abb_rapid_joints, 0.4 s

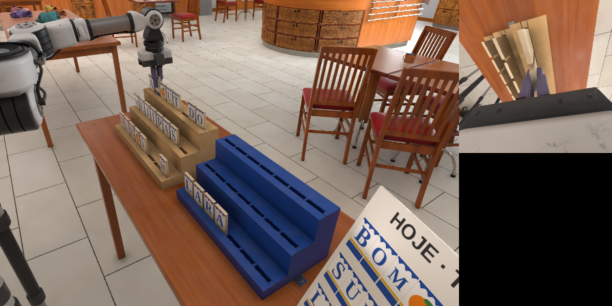R joints -80 97 86 83 84 95 87, 696 360 196, 0 0 -100, 100 0 0, 7. Torso joints 659. Base. Camera 269 -709 592, 49 69 -52, 82 -57 2
MoveAbsJ [-80.1,96.9,85.9,83.1,83.7,94.9,86.7], vmax, fine, tool0;
g_MoveTo 7.3;
Set_torso [659.5];
Set_base [0.0,0.0,0.0];

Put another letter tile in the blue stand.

MoveAbsJ [-78.8,103.8,80.5,79.5,77.9,101.7,87.2], vmax, fine, tool0;
g_MoveTo 0.3;
